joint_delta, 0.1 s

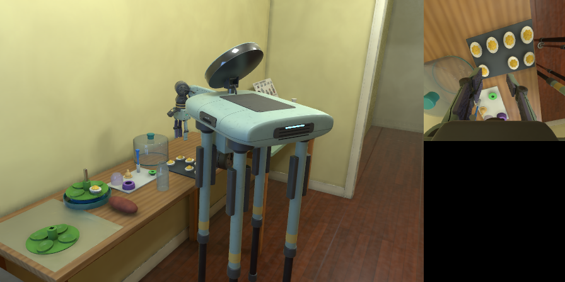R joints 59 108 -56 123 -54 106 -29, 541 47 182, 0 1 -100, -97 -23 0, 49. Torso joints 616. Base. Camera -1044 748 755, 83 -46 -33, -48 -88 3

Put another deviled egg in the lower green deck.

R565478457521460475358500 B500500500
